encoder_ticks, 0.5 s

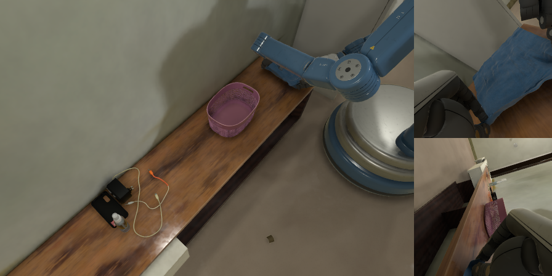R joints 24 -4 -94 78 -4 -23 -10, 324 449 42, 50 40 -77, -37 90 23, 0, tips 22 55 178, 23 75 179, 9 64 89, -15 61 80, -31 59 72. L joints -18 50 0 90 93 -50 -95, 509 528 44, 26 4 -96, -38 92 -7, 0, tips 18 -63 173, 23 -83 176, 9 -64 88, -15 -61 80, -31 -59 72. Torso joints 256. Camera -334 1273 1038, 49 -24 -84, -45 -89 -1
2322,1997,974,2938,2000,1786,1932,0,22,55,178,23,75,179,9,64,89,-15,61,80,-31,59,72,1846,2614,2046,3067,3107,1478,968,0,18,-63,173,23,-83,176,9,-64,88,-15,-61,80,-31,-59,72,256

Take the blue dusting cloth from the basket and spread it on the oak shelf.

2351,1958,937,2873,2061,1840,1931,0,24,82,168,28,48,168,9,64,89,-15,61,79,-30,59,73,1841,2609,2066,3021,3141,1458,906,0,23,-76,169,25,-68,171,9,-64,89,-15,-62,79,-30,-59,73,256
